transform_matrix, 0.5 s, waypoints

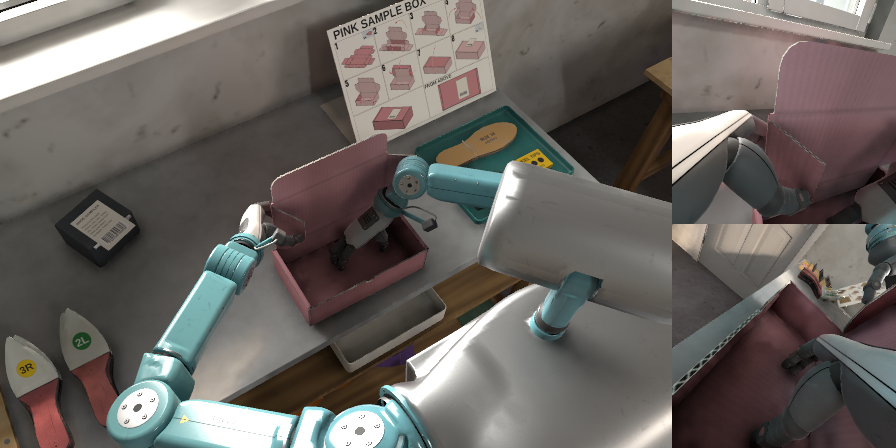R 501 -38 796, 1 1 -100, 11 99 1, 86, tips 15 -3 124, 21 97 126, 4 98 125. L 564 93 931, -1 -75 -66, -100 2 0, 48, tips 15 -12 123, 21 -76 125, 4 -75 125. Base. Camera -69 365 1931, 49 -29 -82, -51 -86 0
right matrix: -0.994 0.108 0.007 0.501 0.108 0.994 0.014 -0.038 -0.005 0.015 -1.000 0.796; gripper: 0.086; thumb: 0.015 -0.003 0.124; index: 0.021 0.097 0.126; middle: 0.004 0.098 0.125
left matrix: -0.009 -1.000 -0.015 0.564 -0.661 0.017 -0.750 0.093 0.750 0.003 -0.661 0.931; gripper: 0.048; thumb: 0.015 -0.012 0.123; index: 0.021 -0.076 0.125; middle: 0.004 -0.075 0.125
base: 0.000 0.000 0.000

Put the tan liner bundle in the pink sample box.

right matrix: -0.995 0.102 0.002 0.499 0.102 0.995 0.017 -0.040 0.000 0.017 -1.000 0.788; gripper: 0.071; thumb: 0.013 0.005 0.125; middle: 0.004 0.094 0.126
left matrix: -0.010 -1.000 -0.011 0.564 -0.657 0.015 -0.754 0.163 0.754 0.000 -0.657 0.931; gripper: 0.041; thumb: 0.015 -0.019 0.124; index: 0.021 -0.075 0.125
base: 0.001 -0.001 0.000
